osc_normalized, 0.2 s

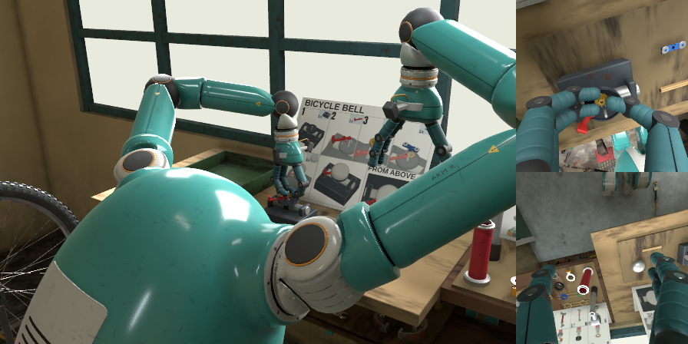R 404 -172 282, 0 0 -100, 0 100 0, 126, tips 0 -75 146, 12 74 147, -12 74 147. L 499 215 79, -2 -13 -99, -14 -98 13, 6, tips 0 13 130, 12 -10 131, -12 -10 131. Base. Camera -365 -621 603, 63 70 -35, 74 -68 -3

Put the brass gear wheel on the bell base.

[0.000, 0.000, 0.000, 0.000, 0.000, 0.000, -1.00, 0.000, 0.000, 0.000, 0.000, 0.000, 0.000, 0.000, 0.000, 0.000, 0.000, 0.000, 0.000, 0.000, 0.000, 0.000, 1.00, 0.000, 0.000, 0.000, 0.000, 0.000, 0.000, 0.000, 0.000, 0.000, 0.000, 0.000, 0.000]
